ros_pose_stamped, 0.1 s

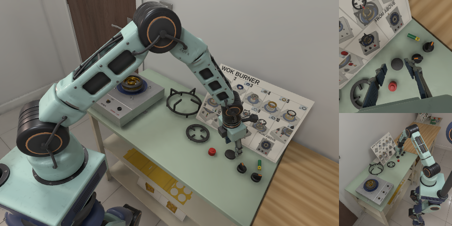R 410 -507 64, 23 -27 -94, -76 -65 0, 62. Base. Camera -206 -373 739, 71 18 -68, 32 -95 7
pose: {position: {x: 0.4097, y: -0.5065, z: 0.0642}, orientation: {x: 0.893, y: -0.414, z: 0.163, w: 0.075}}
gripper: {position: 0.0615}
base: {forward: 0.0000, left: 0.0000, turn_left: 0.000}

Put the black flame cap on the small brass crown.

pose: {position: {x: 0.4101, y: -0.5095, z: 0.0367}, orientation: {x: 0.893, y: -0.414, z: 0.162, w: 0.074}}
base: {forward: -0.0001, left: 0.0000, turn_left: 0.000}
